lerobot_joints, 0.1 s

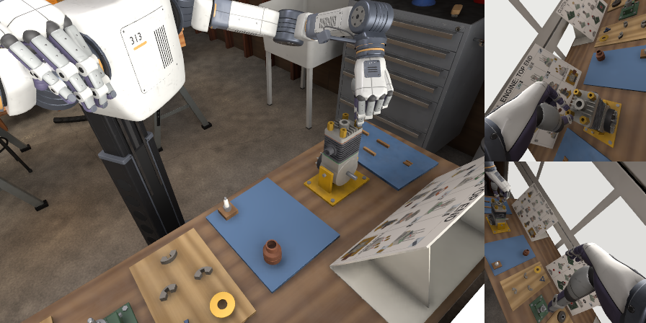R joints 51 117 2 129 -59 86 -145, 292 -344 495, 0 0 -100, 100 0 0, 96, tips 15 -12 123, 21 106 124, 4 106 125, -13 107 122, -28 104 102. L joints 67 29 -54 80 83 -78 -30, 617 88 217, 0 1 -100, -32 95 1, 1, tips 15 -35 125, 16 -59 126, 6 -44 68, -10 -40 59, -21 -40 54. Torso joints 801. Base. Camera 659 -577 668, -37 65 -67, 91 41 -10
{"right_j1.pos": 50.7, "right_j2.pos": 116.7, "right_j3.pos": 2.1, "right_j4.pos": 128.8, "right_j5.pos": -59.5, "right_j6.pos": 86.2, "right_j7.pos": -145.0, "right_grip.pos": 100, "right_thumb_x.pos": 15.0, "right_thumb_y.pos": -12.0, "right_thumb_z.pos": 123.1, "right_index_x.pos": 21.1, "right_index_y.pos": 105.6, "right_index_z.pos": 124.2, "right_middle_x.pos": 4.0, "right_middle_y.pos": 106.3, "right_middle_z.pos": 125.3, "right_ring_x.pos": -12.5, "right_ring_y.pos": 106.7, "right_ring_z.pos": 121.6, "right_little_x.pos": -28.1, "right_little_y.pos": 104.4, "right_little_z.pos": 102.2, "left_j1.pos": 67.3, "left_j2.pos": 28.8, "left_j3.pos": -53.7, "left_j4.pos": 80.3, "left_j5.pos": 82.9, "left_j6.pos": -77.7, "left_j7.pos": -29.6, "left_grip.pos": 1, "left_thumb_x.pos": 15.2, "left_thumb_y.pos": -35.5, "left_thumb_z.pos": 124.7, "left_index_x.pos": 15.9, "left_index_y.pos": -59.0, "left_index_z.pos": 125.7, "left_middle_x.pos": 6.2, "left_middle_y.pos": -43.8, "left_middle_z.pos": 67.7, "left_ring_x.pos": -9.6, "left_ring_y.pos": -40.3, "left_ring_z.pos": 59.1, "left_little_x.pos": -21.1, "left_little_y.pos": -39.9, "left_little_z.pos": 53.9, "t1.pos": 800.9, "forward.pos": 0.0, "left.pos": 0.0, "turn_left.pos": 0.0}

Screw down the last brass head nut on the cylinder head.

{"right_j1.pos": 50.8, "right_j2.pos": 116.7, "right_j3.pos": 1.9, "right_j4.pos": 128.7, "right_j5.pos": -59.5, "right_j6.pos": 86.3, "right_j7.pos": -145.1, "right_grip.pos": 100, "right_thumb_x.pos": 14.9, "right_thumb_y.pos": -12.0, "right_thumb_z.pos": 123.1, "right_index_x.pos": 21.1, "right_index_y.pos": 105.6, "right_index_z.pos": 124.3, "right_middle_x.pos": 3.9, "right_middle_y.pos": 106.3, "right_middle_z.pos": 125.3, "right_ring_x.pos": -12.6, "right_ring_y.pos": 106.7, "right_ring_z.pos": 121.6, "right_little_x.pos": -28.1, "right_little_y.pos": 104.3, "right_little_z.pos": 102.2, "left_j1.pos": 71.5, "left_j2.pos": 21.5, "left_j3.pos": -53.8, "left_j4.pos": 63.4, "left_j5.pos": 94.2, "left_j6.pos": -91.1, "left_j7.pos": -62.6, "left_grip.pos": 0, "left_thumb_x.pos": 16.7, "left_thumb_y.pos": -52.0, "left_thumb_z.pos": 118.8, "left_index_x.pos": 18.0, "left_index_y.pos": -43.8, "left_index_z.pos": 120.4, "left_middle_x.pos": 6.2, "left_middle_y.pos": -43.8, "left_middle_z.pos": 65.4, "left_ring_x.pos": -9.7, "left_ring_y.pos": -41.4, "left_ring_z.pos": 57.0, "left_little_x.pos": -20.9, "left_little_y.pos": -40.2, "left_little_z.pos": 52.5, "t1.pos": 800.9, "forward.pos": 0.0, "left.pos": 0.0, "turn_left.pos": 0.0}
